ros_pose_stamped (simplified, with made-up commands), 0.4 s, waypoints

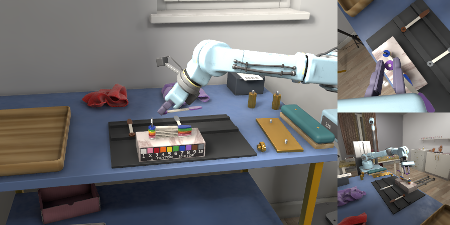R 809 128 143, 58 -28 -77, -43 -90 1, 19. Camera 960 1059 547, -16 -90 -41, -99 17 1
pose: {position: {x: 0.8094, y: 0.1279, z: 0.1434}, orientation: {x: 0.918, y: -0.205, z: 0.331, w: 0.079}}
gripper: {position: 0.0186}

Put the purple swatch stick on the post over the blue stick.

pose: {position: {x: 0.8216, y: 0.1366, z: 0.1428}, orientation: {x: 0.901, y: -0.270, z: 0.325, w: 0.099}}
gripper: {position: 0.0129}
